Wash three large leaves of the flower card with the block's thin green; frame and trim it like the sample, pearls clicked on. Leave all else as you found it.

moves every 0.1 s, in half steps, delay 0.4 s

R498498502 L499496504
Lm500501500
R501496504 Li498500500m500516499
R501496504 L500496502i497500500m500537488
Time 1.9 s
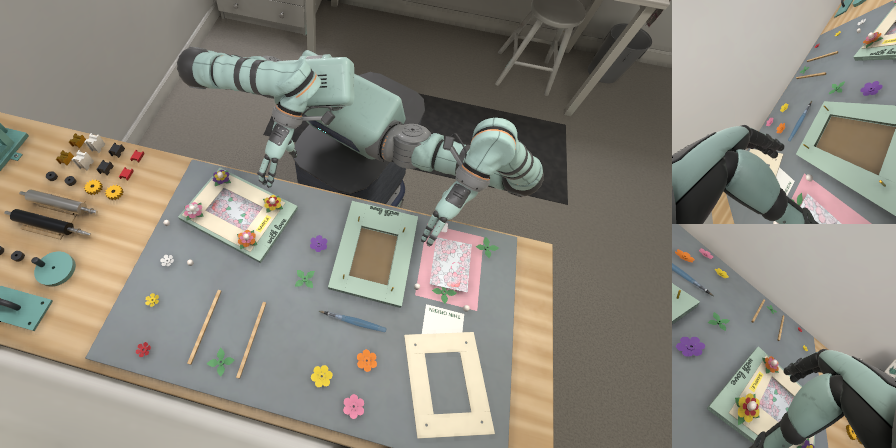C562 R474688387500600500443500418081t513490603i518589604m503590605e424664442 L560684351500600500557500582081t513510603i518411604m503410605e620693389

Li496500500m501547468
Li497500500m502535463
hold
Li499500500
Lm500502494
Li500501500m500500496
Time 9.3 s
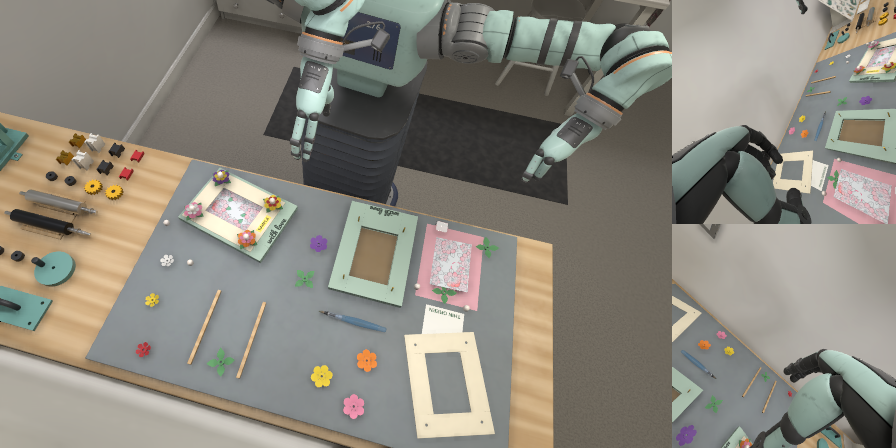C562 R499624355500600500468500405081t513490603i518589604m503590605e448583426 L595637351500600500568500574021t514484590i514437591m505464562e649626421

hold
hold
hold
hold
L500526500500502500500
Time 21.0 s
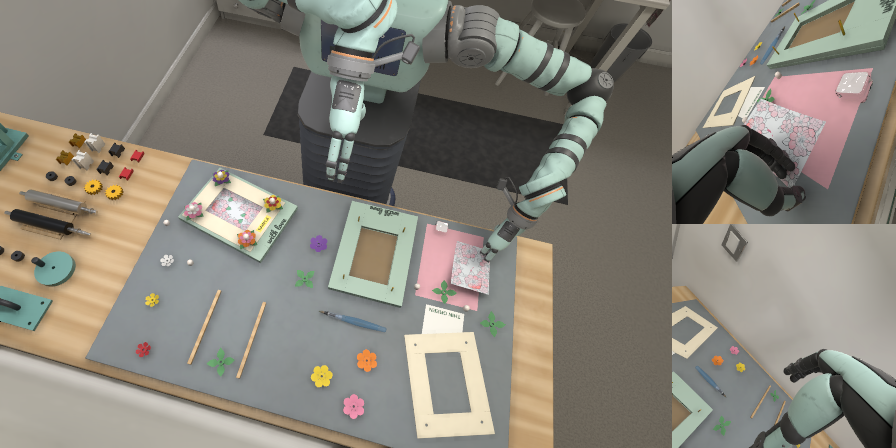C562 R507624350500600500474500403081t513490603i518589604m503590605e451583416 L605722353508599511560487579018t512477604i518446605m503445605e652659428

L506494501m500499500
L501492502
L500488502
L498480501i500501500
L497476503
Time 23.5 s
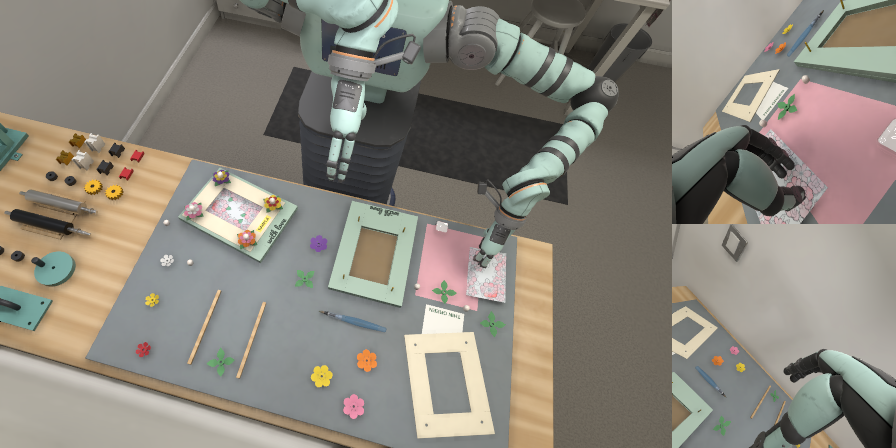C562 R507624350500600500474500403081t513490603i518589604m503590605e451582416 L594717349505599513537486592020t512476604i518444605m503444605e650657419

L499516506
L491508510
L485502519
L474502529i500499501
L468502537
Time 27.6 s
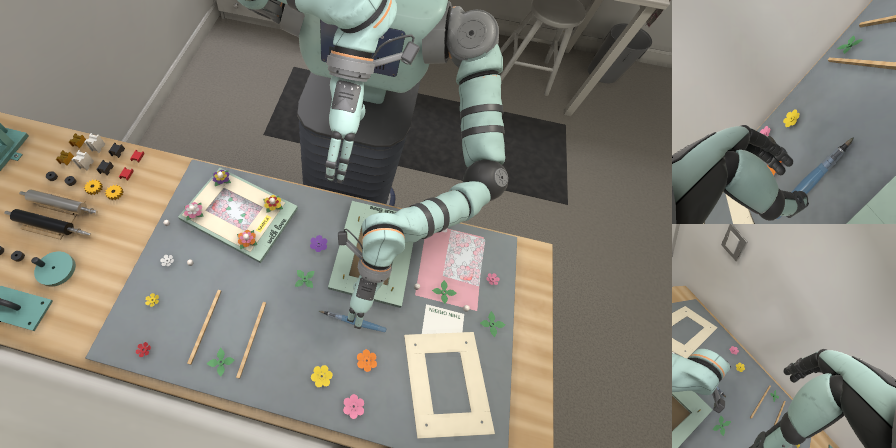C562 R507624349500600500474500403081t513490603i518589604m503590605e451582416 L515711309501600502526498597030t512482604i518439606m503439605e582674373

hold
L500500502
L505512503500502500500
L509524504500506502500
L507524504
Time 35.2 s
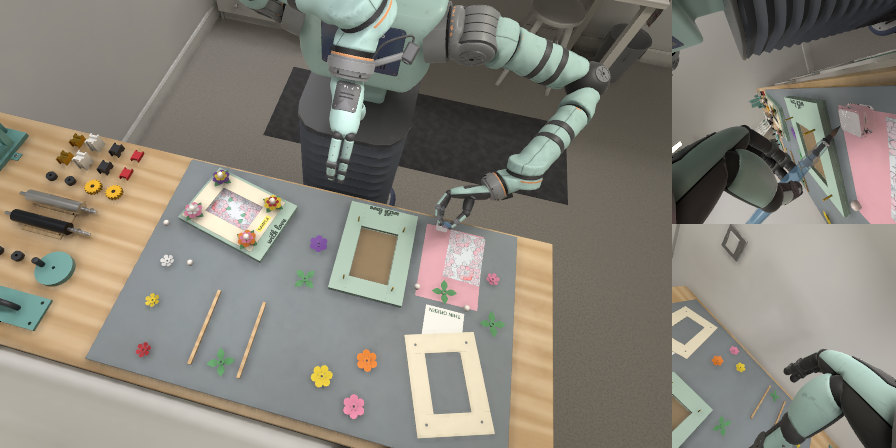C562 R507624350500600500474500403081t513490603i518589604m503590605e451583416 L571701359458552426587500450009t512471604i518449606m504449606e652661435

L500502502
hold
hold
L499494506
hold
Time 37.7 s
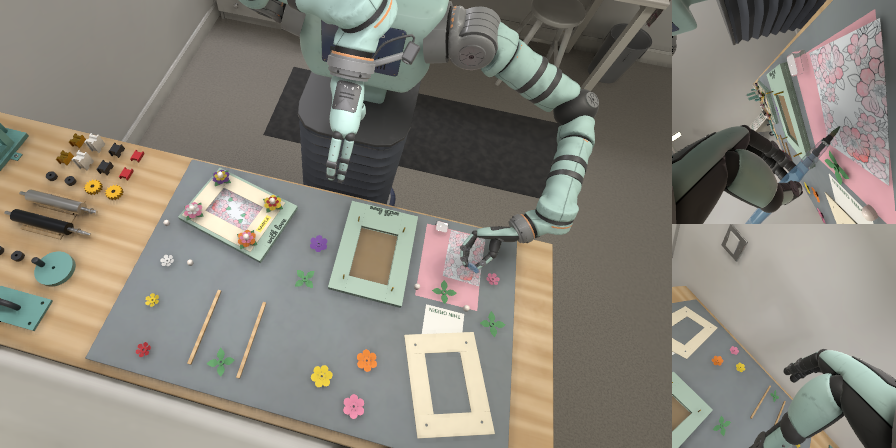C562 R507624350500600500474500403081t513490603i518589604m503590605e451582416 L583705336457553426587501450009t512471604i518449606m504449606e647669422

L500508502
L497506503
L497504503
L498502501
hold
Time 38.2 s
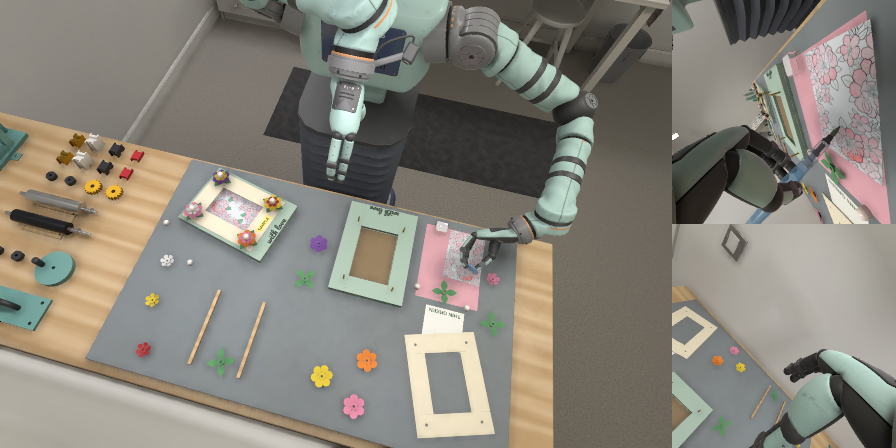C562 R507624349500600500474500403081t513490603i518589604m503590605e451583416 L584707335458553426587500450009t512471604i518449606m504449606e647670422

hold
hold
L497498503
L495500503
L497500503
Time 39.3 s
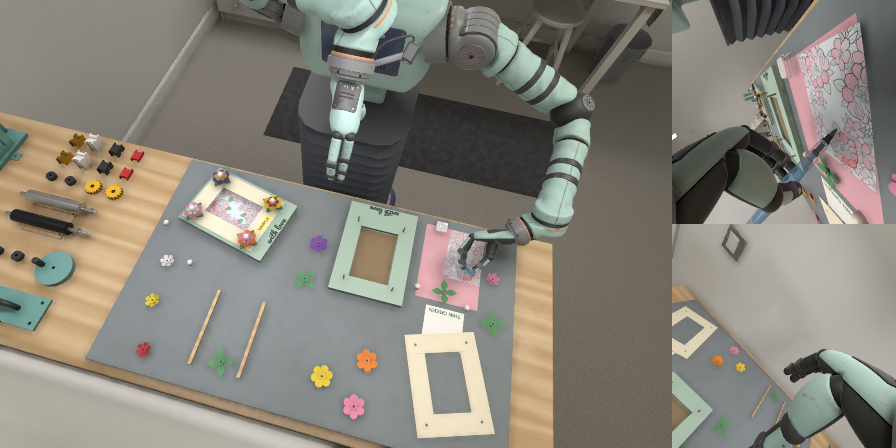C562 R507624350500600500474500403081t513490603i518589604m503590605e451583416 L583709336458553426587500450009t512471604i518449606m504449606e646671422

L502496499
L504496499
L504496501
L503496505
L500498508
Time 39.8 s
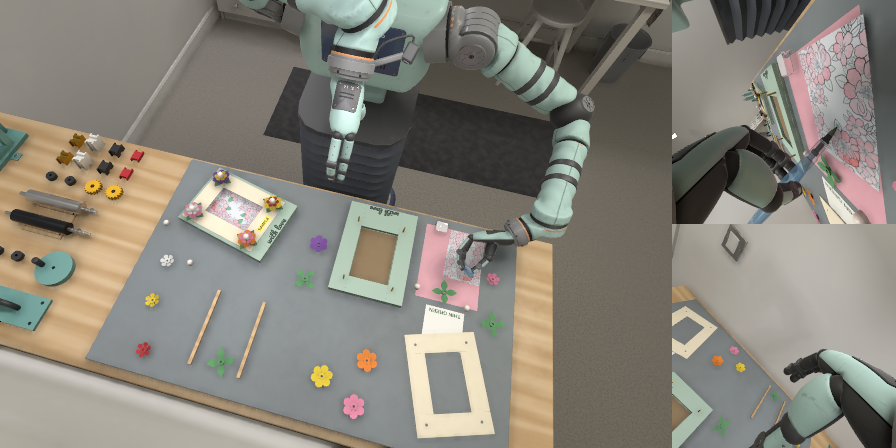C562 R507624349500600500474500403081t513490603i518589604m503590605e451583416 L583709335458553426587500450009t512471603i518449606m504449606e646671421

L500498510
L498496510
L496496509
L494496507
L495496503
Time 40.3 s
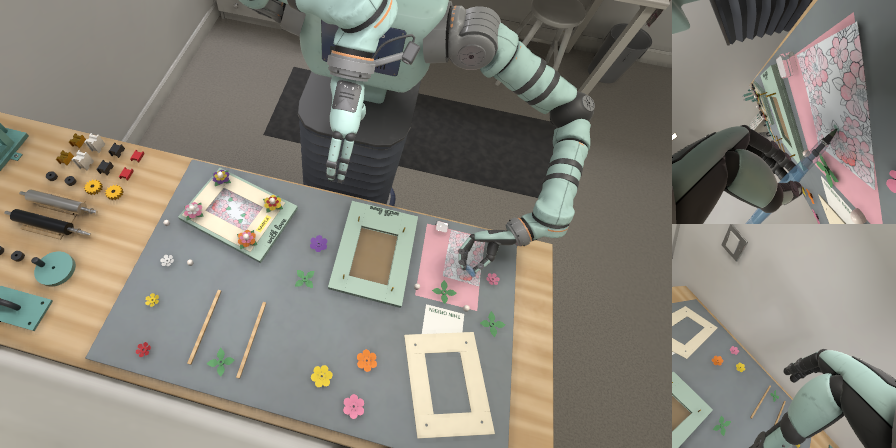C562 R507624350500600500474500403081t513490603i518589604m503590605e451583416 L584709336458553426587500450009t512471603i518449606m504449606e646671422

L494496499
L495496497
L495496497
L495496497
L497498497
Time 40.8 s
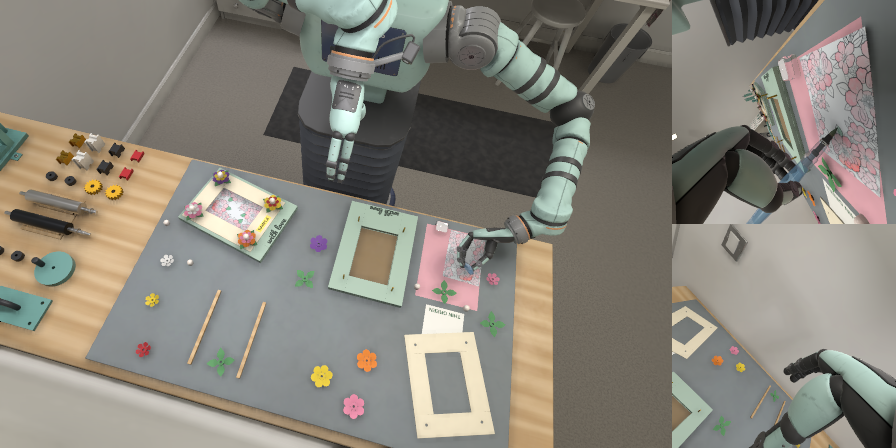C562 R507624350500600500474500403081t513490603i518589604m503590605e451583416 L582709336458553426587500450009t512471603i518449606m504449606e646671422

L500498498
L504496499e501496496
L504496499e501496496
L504496499e500500500
L504496501
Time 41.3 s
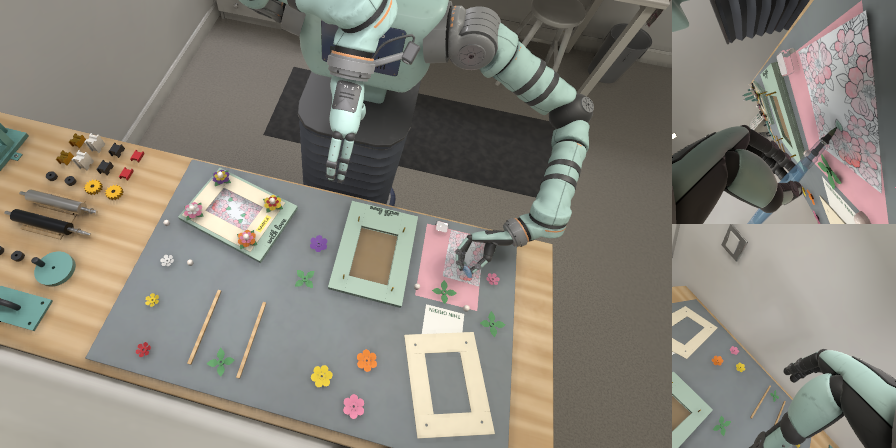C562 R507624350500600500474500403081t513490603i518589604m503590605e451583416 L582709335458553426587500450009t512471603i518449606m504449606e645672421

L503496503
L502496507
L502496509
L500496510
L498496510
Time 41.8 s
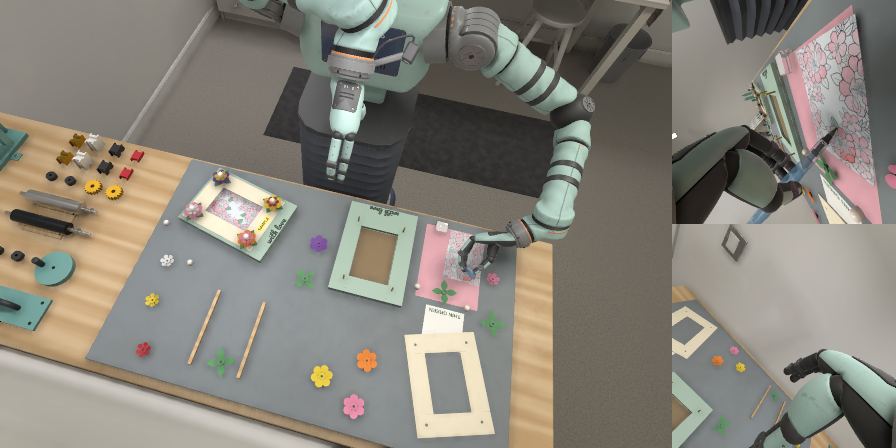C562 R507624350500600500474500403081t513490603i518589604m503590605e451583416 L583709334458553426587500450009t512471603i518449606m504449606e646671421

L496496509
L494496509
L493498504
L495496503
L498490501
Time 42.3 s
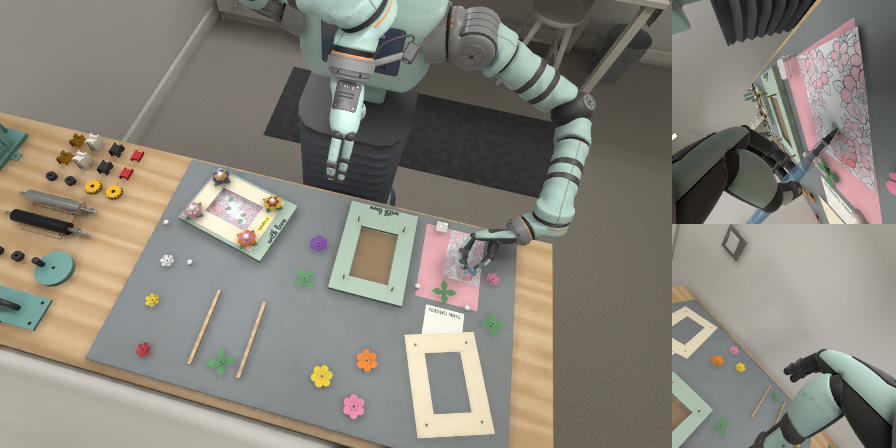C562 R507624350500600500474500403081t513490603i518589604m503590605e451583416 L584709336458553426587500450009t512471603i518449606m504449606e646671422

L500484500
L500472498
L499464498
L498474500
L498488500
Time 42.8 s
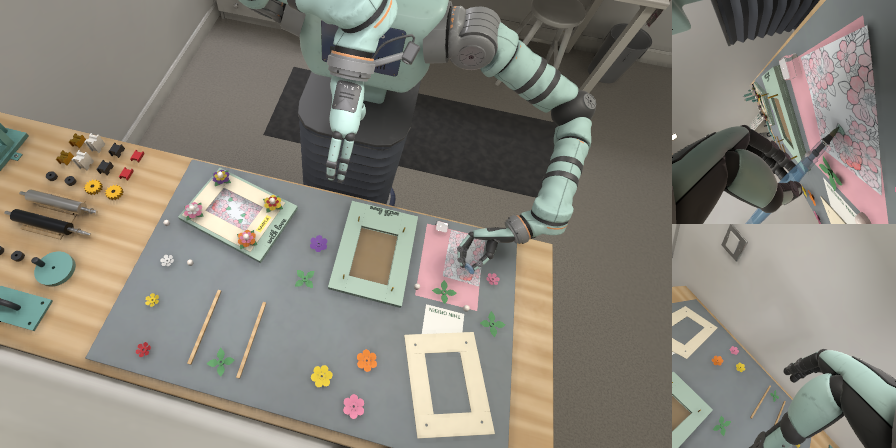C562 R507624349500600500474500403081t513490603i518589604m503590605e451583416 L583707336458553426587499450009t512471603i518449606m504449606e647670422

hold
hold
L495482513e507486504
L487470528e513474514
L472474555e517476531
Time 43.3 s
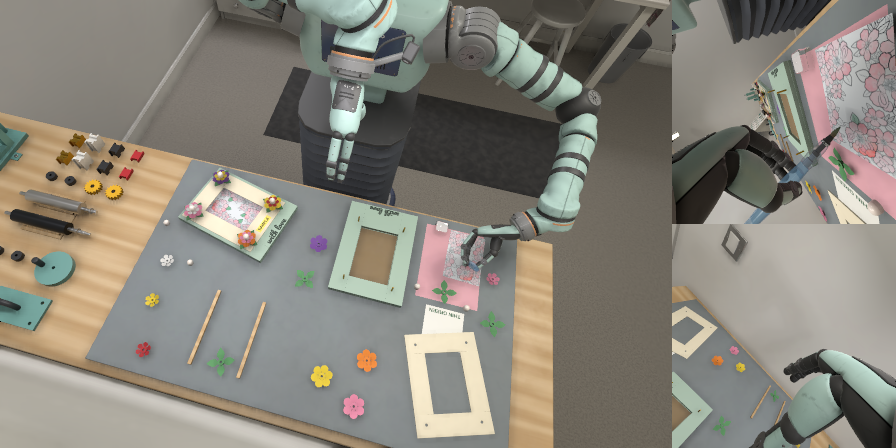C562 R507624350500600500474500403081t513490603i518589604m503590605e451583416 L583703335458553426587500450009t512471603i518449606m504449606e647667421

L460484579500500502500e518478544
L458494586
L459498581
L469504558
L481510534
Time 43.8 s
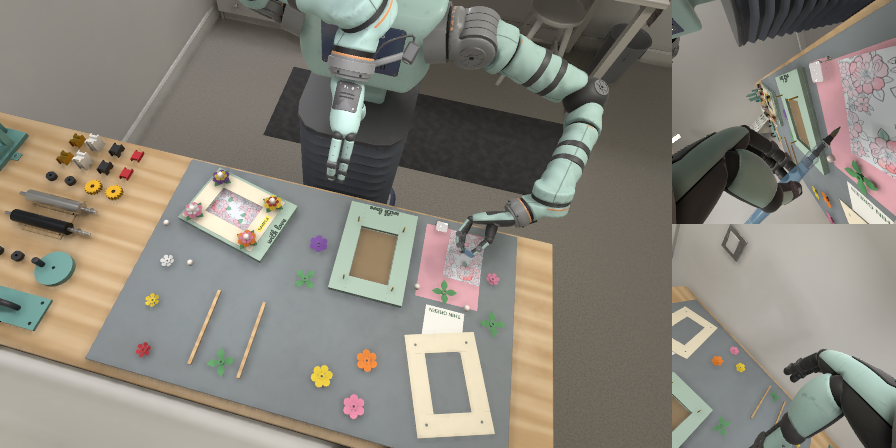C562 R507624350500600500474500403081t513490603i518589604m503590605e451583416 L578698346458553426587500451009t512471603i518449606m504449606e651661428

L492514516
L497518505
L498516501
L498512501
L495504503e499502496
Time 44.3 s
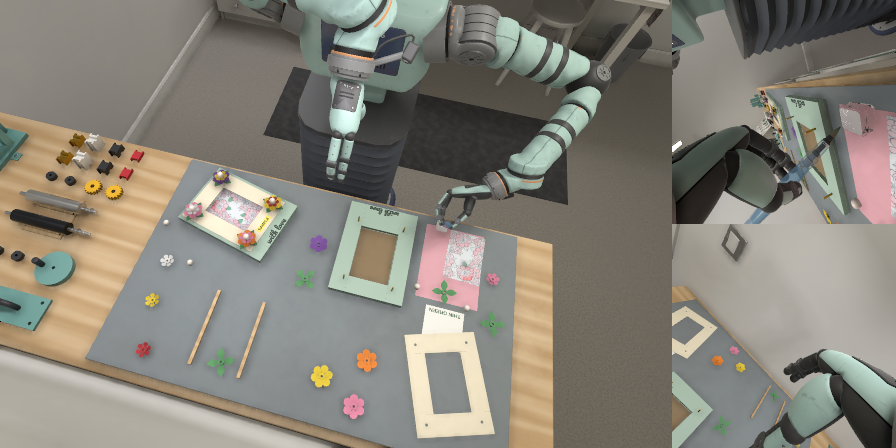C562 R507624349500600500474500403081t513490603i518589604m503590605e451583416 L571701360458552426587500451009t512471603i518449606m504449606e653660435

L495500505e501496496
L498498501
L501496496
L504496499
L505496503
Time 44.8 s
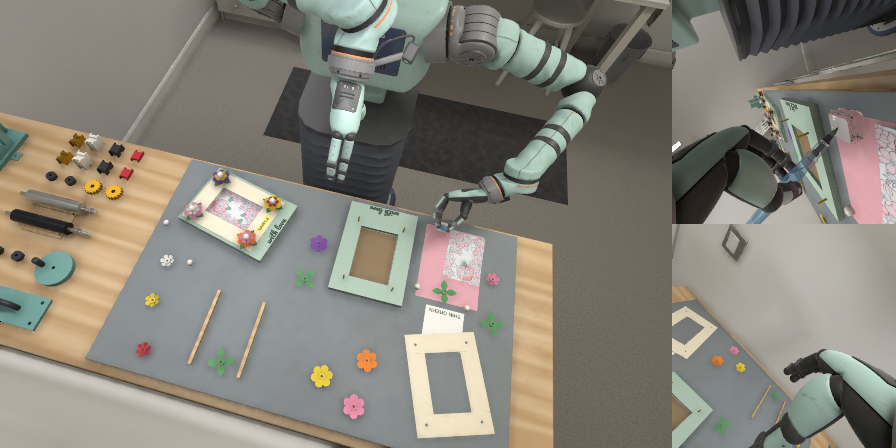C562 R507624350500600500474500403081t513490603i518589604m503590605e451583416 L570704360458552426587500451009t512471603i518449606m504449606e652663435

L502496507
L498496510
L497488505
L496478499
L499472489
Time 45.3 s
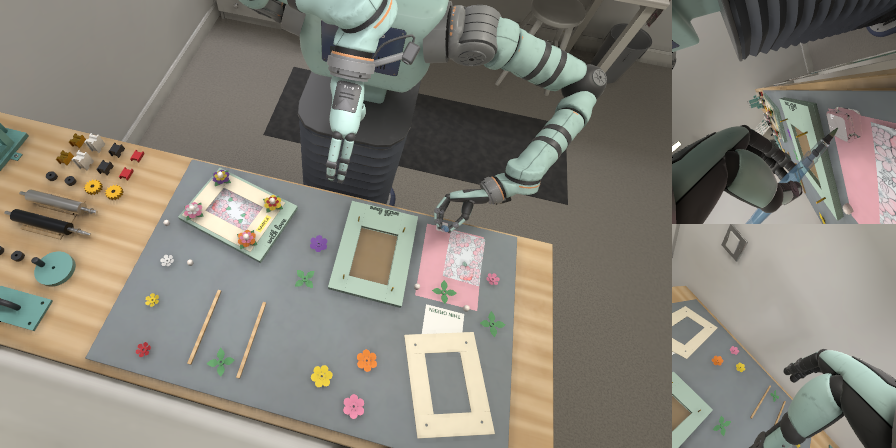C562 R507624349500600500474500403081t513490603i518589604m503590605e451583416 L571704359458552426587500451009t512471603i518449606m504449606e652663435

L504470474
L512480443
L518492418e483516442
L518506412e478526441
L516518419498498500500e474534448
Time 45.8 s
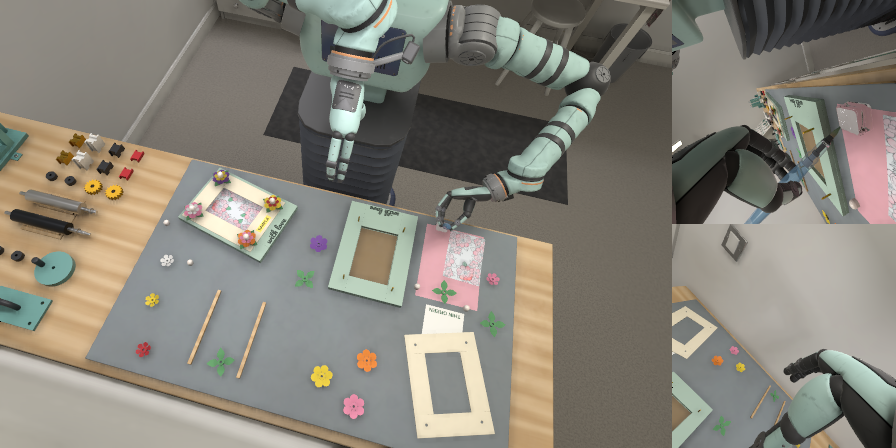C562 R507624350500600500474500403081t513490603i518589604m503590605e451583416 L572699357458552426587500451009t512471603i518449606m504449606e653660433

L510526451
L504528483
L500518498
L499504504
hold
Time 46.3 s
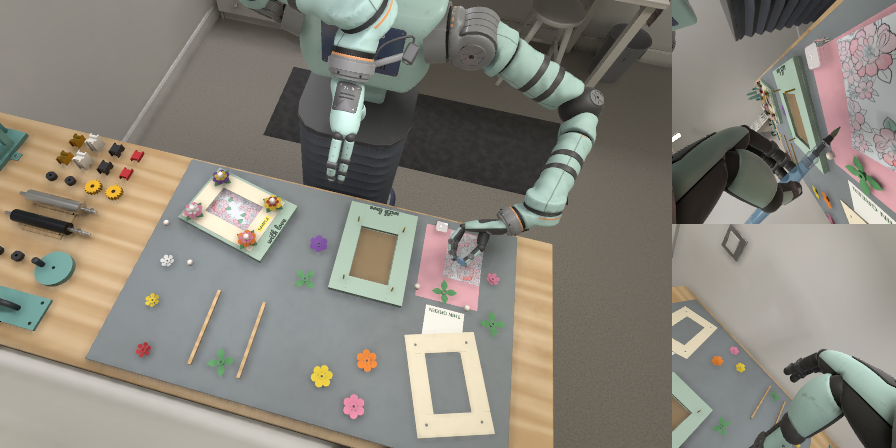C562 R507624349500600500474500403081t513490603i518589604m503590605e451583416 L576703336457552426587500450009t512471603i518449606m504449606e647667419

hold
L500504502
L500508500502500499500
L498508501
L498506501
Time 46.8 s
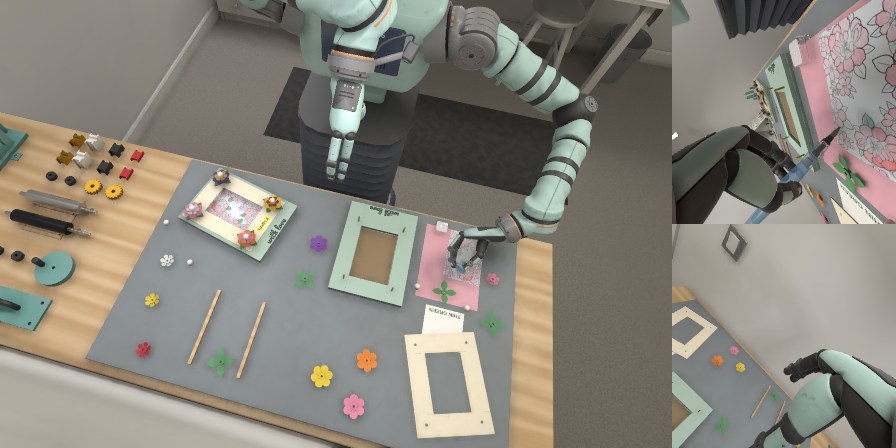C562 R507624350500600500474500403081t513490603i518589604m503590605e451583416 L576705335458552425587500451009t512471603i518449606m504449606e646669419

L498504501
L498502501
hold
hold
hold
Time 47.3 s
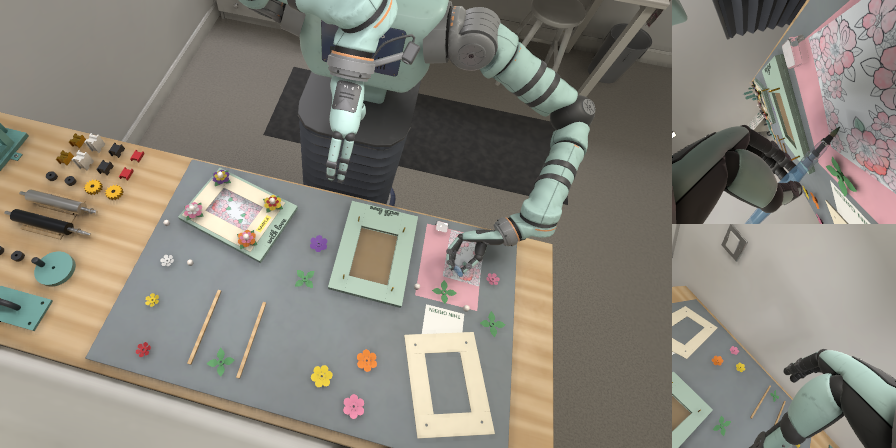C562 R507624350500600500474500403081t513490603i518589604m503590605e451583416 L576708335458553426587500451009t512471603i518449606m504449606e645671419

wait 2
L498496500
L500496498
hold
L501498504
L500498508
L498496510
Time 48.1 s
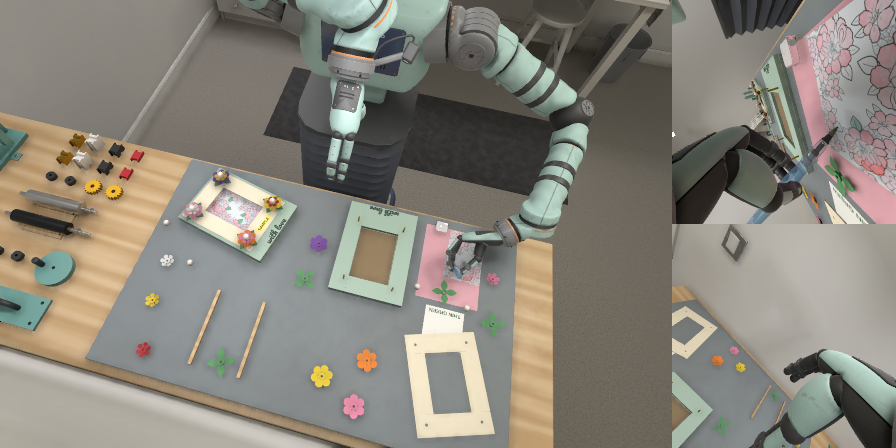C562 R507624350500600500474500403081t513490603i518589604m503590605e451583416 L576709334458553426587500451009t512471603i518449606m504449606e645671418

L494494507
L493496502
L494498500
L494496499
L497496497
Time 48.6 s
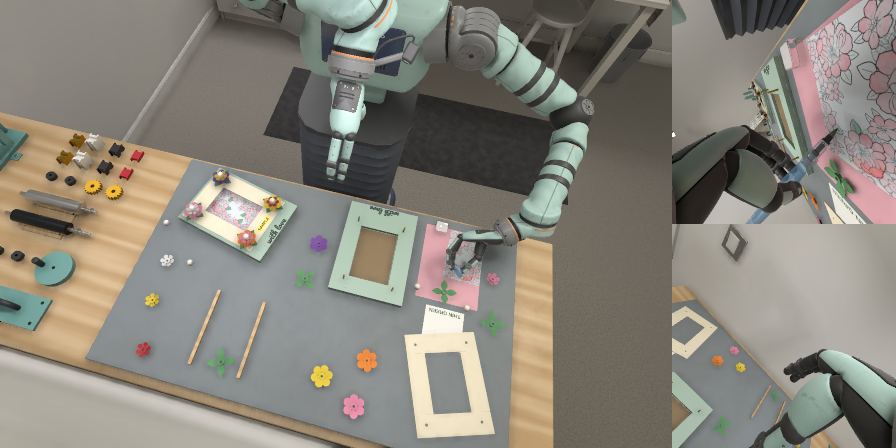C562 R507624350500600500474500403081t513490603i518589604m503590605e451583416 L576709335458553426587500451009t512471603i518449606m504449606e645671419

L500498498
L502496499
L504496499
L504496499
L504496501
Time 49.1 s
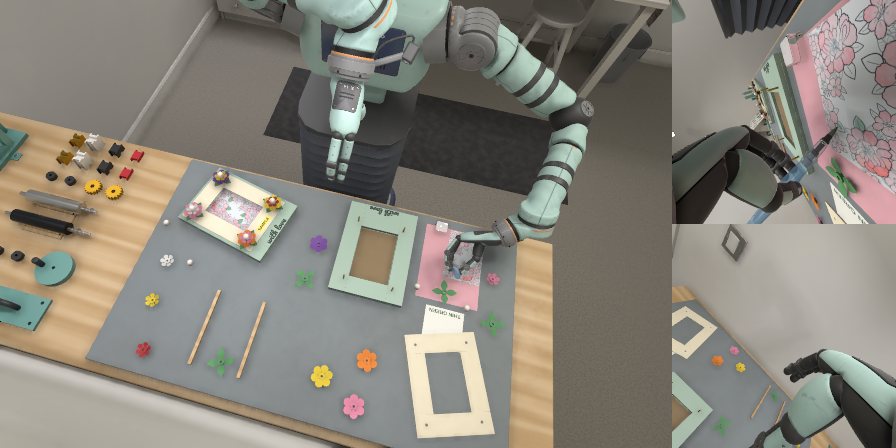C562 R507624349500600500474500403081t513490603i518589604m503590605e451583416 L575709334458553426587500451009t512471603i518449606m504449606e644672418

L503496503
L502496507
L500496508
L498498508
L496496509
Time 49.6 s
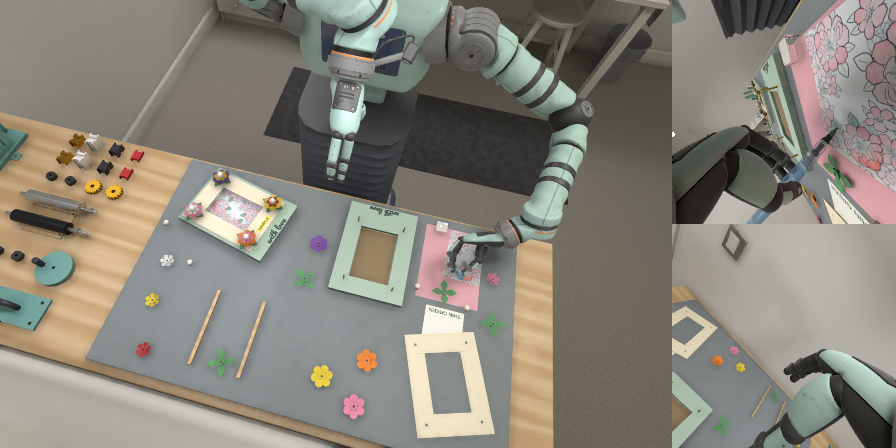C562 R507624349500600500474500403081t513490603i518589604m503590605e451583416 L577709334458553426587500451009t512471603i518449606m504449606e645672418

L496496509
L494496507
L493498504
L493498502
L494496500
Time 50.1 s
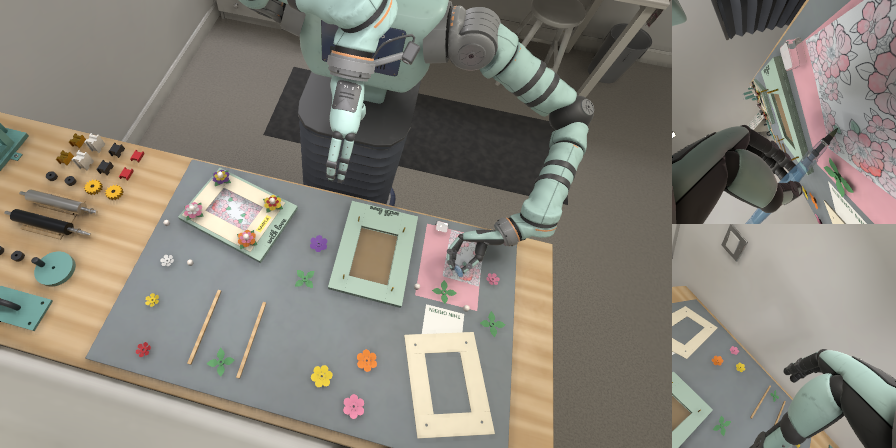C562 R507624350500600500474500403081t513490603i518589604m503590605e451583416 L577709335458553426587500451009t512471603i518449606m504449606e645671420

L492496498
L492496498
L496496499
L499496498
L501496496
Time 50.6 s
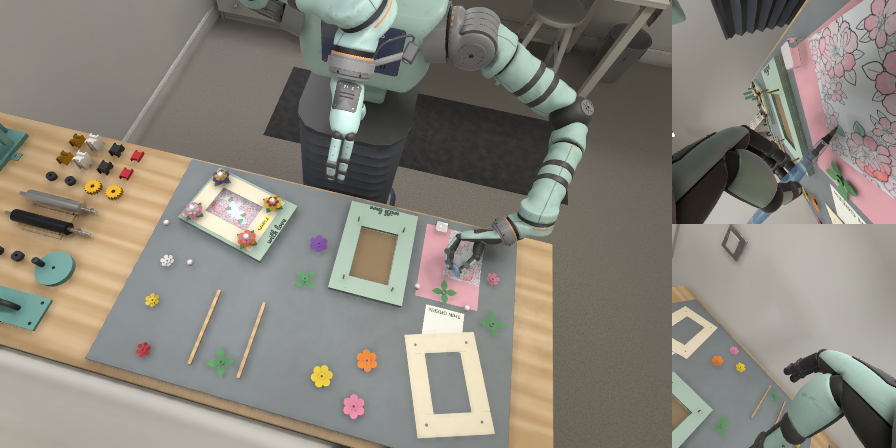C562 R507624350500600500474500403081t513490603i518589604m503590605e451583416 L575709335458553426587500451009t512471603i518449606m504449606e645672419

L502498499
L504496499
L506496500e500496498
L506496501e502496499
L505496503e501500502
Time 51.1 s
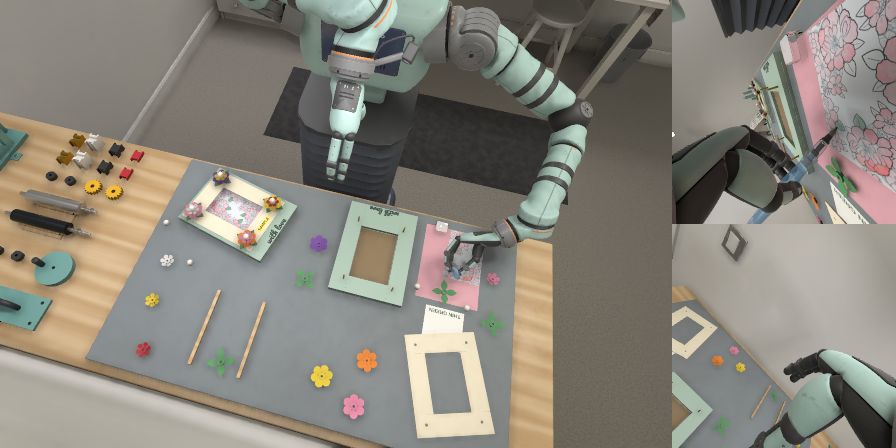C562 R507624350500600500474500403081t513490603i518589604m503590605e451583416 L575709334458553426587500451009t512471603i518449606m504449606e644672418

Le500500500
L501496504
L500492506
L498484508
L494470507
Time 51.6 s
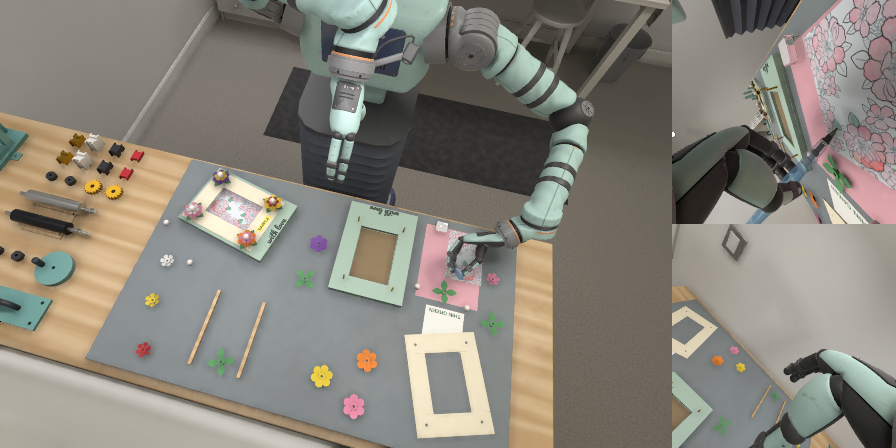C562 R507624349500600500474500403081t513490603i518589604m503590605e451583416 L577709334458553426587500451009t512471603i518449606m504449606e645671418

L492462506
L494474507
hold
hold
hold
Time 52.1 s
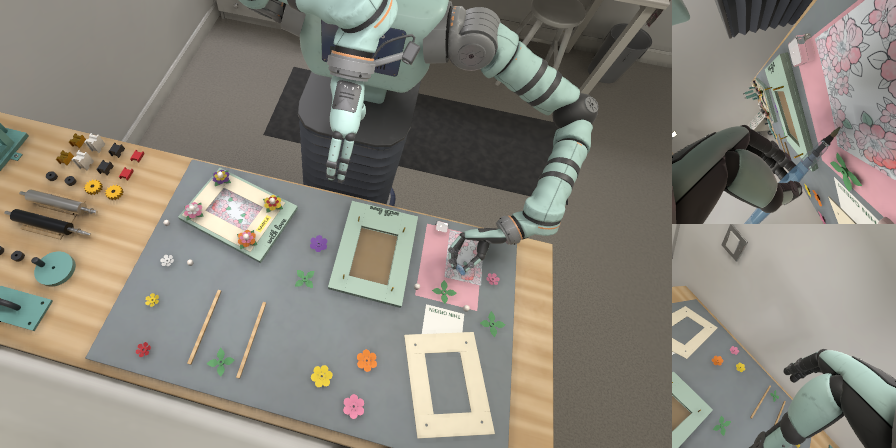C562 R507624350500600500474500403081t513490603i518589604m503590605e451583416 L576704335459553426587500451009t512471603i518449606m504449606e646668419

L496482509
L494468525
L488474555498500501500e520472534
L482484580
L480492588
L482498582500502500500
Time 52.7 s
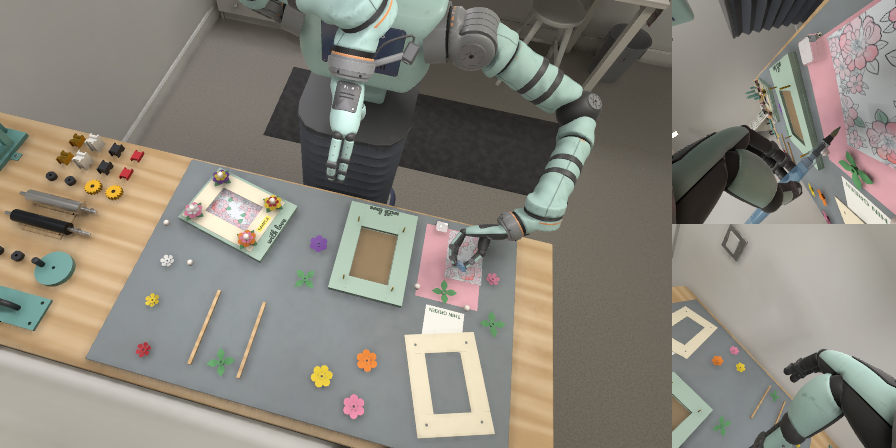C562 R507624349500600500474500403081t513490603i518589604m503590605e451583416 L576701336458553426587500451009t512471603i518449606m504449606e648665420

L485504558
L491510535
L496516516e500510510
L497518505e498512501
L498516501e496514499
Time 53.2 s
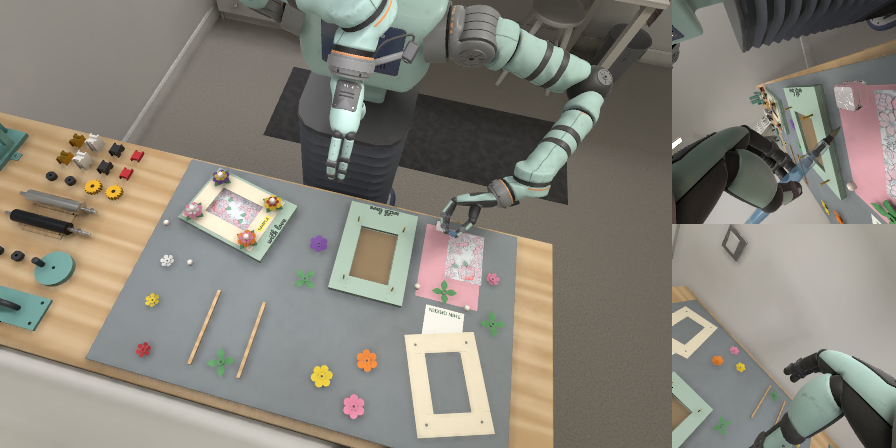C562 R507623350500600500474500403081t513490603i518589604m503590605e451583416 L572698357458552426587500451009t512471603i518449606m504449606e653659433

L498512501e496514499
L495506505e499506498
L495500505
L496496499
L499496496
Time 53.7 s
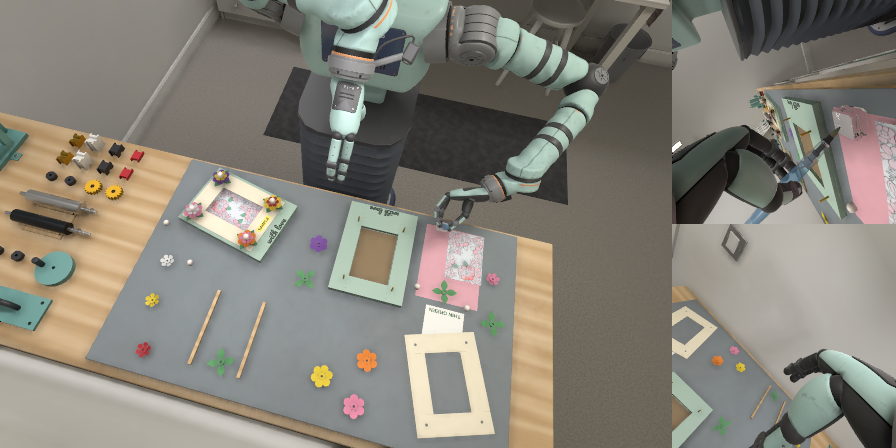C562 R507624349500600500474500403081t513490603i518589604m503590605e451583416 L571703359458552426587500451009t512471603i518449606m504449606e652662435

L504496499
L507496504
L504496507
L498496510
L495488505
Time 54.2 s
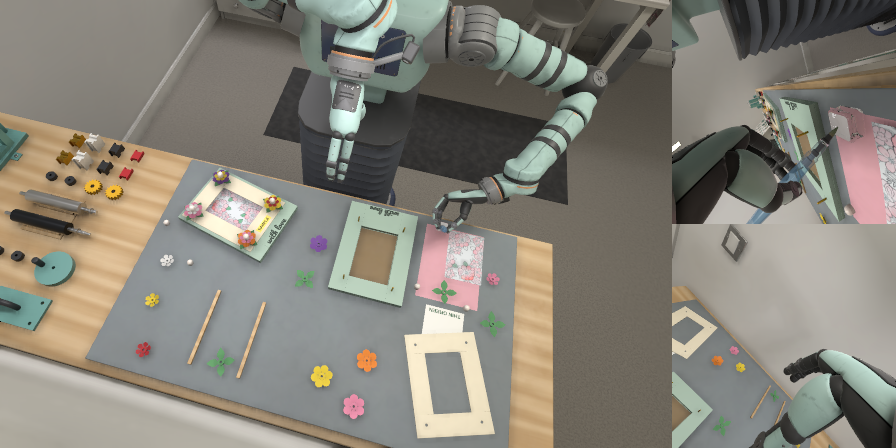C562 R507624349500600500474500403081t513490603i518589604m503590605e451583416 L570704359458552426587500450009t512471603i518449606m504449606e652662434

L498478500
L506472493
L520470486
L545480470
L567492455e497512497
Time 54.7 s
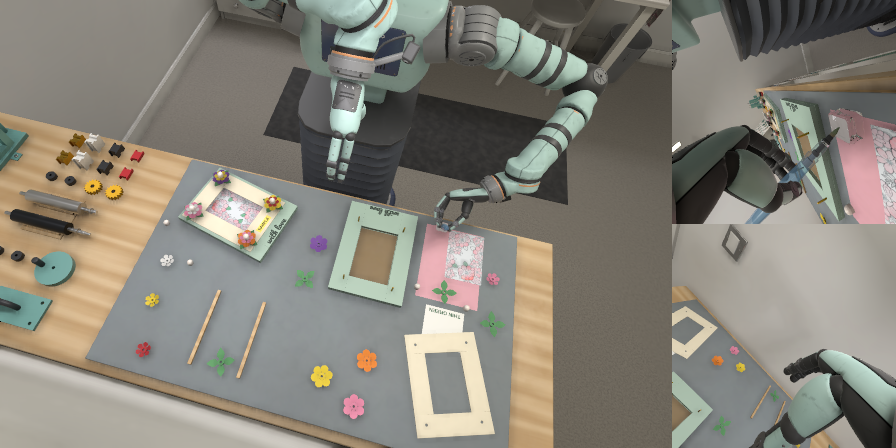C562 R507624350500600500474500403081t513490603i518589604m503590605e451583416 L571703360458552426587500450009t512471603i518449606m504449606e653661435

L570506450
L563520456e486540490
L538528472e484544496
L515530491e488530497
L502518500
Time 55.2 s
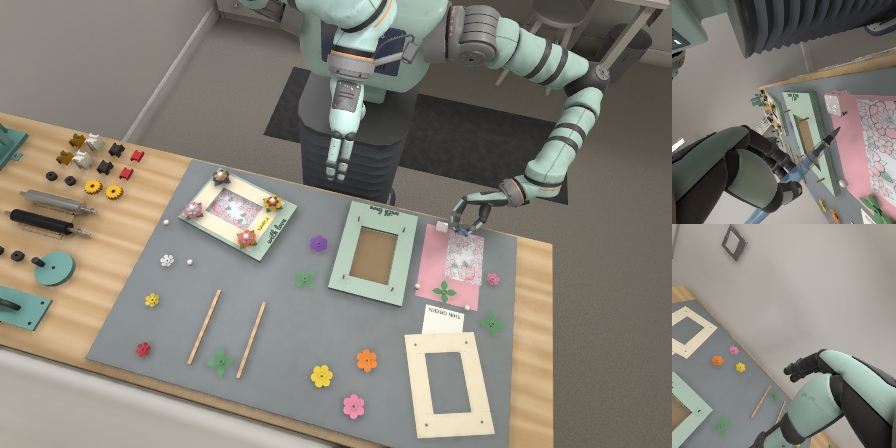C562 R507624350500600500474500403081t513490603i518589604m503590605e451583416 L583699351457552426587500450009t512471603i518449606m504449606e652662434

hold
hold
hold
L499502504
L499508506
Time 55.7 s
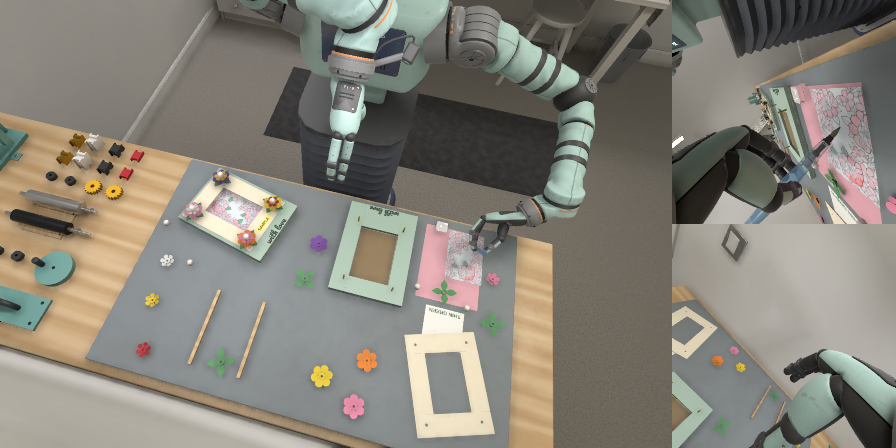C562 R507624350500600500474500403081t513490603i518589604m503590605e451583416 L590706346457552426587500450009t512471603i518449606m504449606e650669433

L499510506
L499508504
L498504501
L498500501
hold
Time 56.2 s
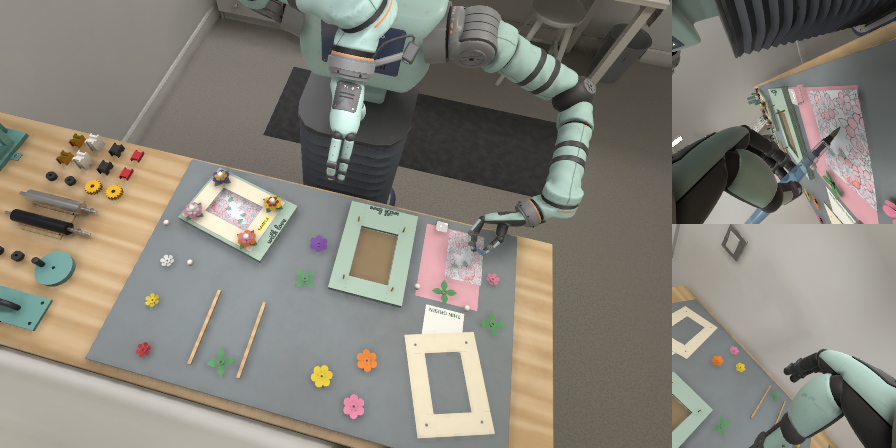C562 R507624349500600500474500403081t513490603i518589604m503590605e451583416 L590707346458552426587500450009t512471603i518449606m504449606e649670434

hold
L497498503
L495500503
L495498505
L496498507
L497496505
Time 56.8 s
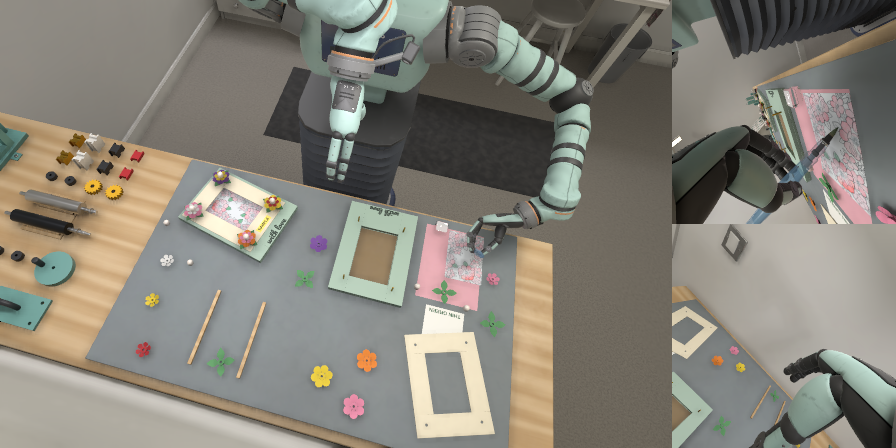C562 R507624349500600500474500403081t513490603i518589604m503590605e451583416 L590709346458552426587500450009t512471603i518449606m504449606e649671434

L496496499
L499496496
L501496496
L502498500
L503498505
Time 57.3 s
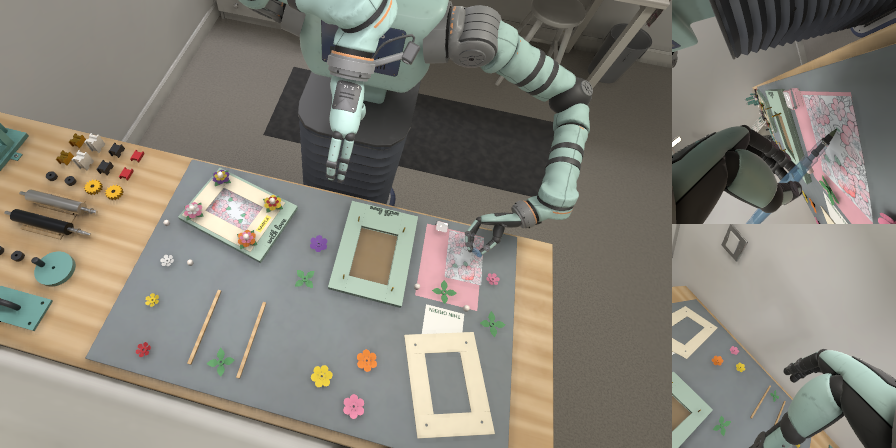C562 R507624350500600500474500403081t513490603i518589604m503590605e451583416 L589709347458552426587500450009t512471603i518449606m504449606e649671434

L505496505
L504496507
L499496506
L495496505
L492496506
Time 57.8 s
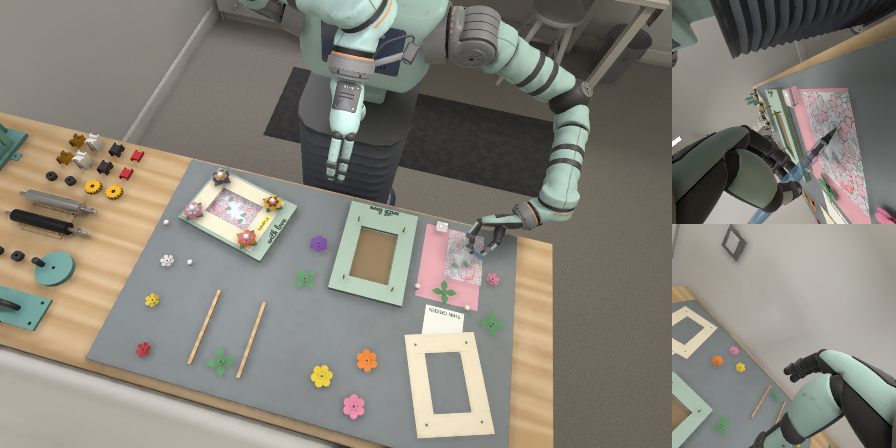C562 R507624349500600500474500403081t513490603i518589604m503590605e451583416 L590709346458552426587500450009t512471603i518449606m504449606e649672434

L492496506
L493498504
L493498502
L494496499
L497496497
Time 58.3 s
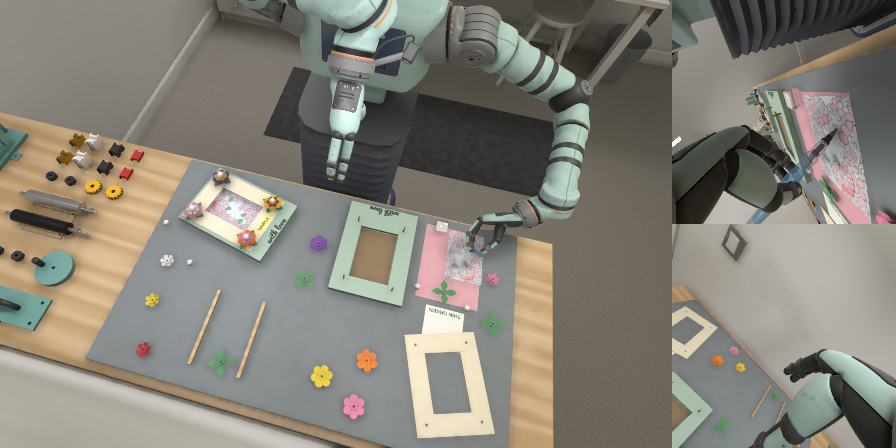C562 R507624349500600500474500403081t513490603i518589604m503590605e451583416 L589709347458552426587500451009t512471603i518449606m504449606e649671435

L501496496
L501496496
L501496496
L503496497
L504496501
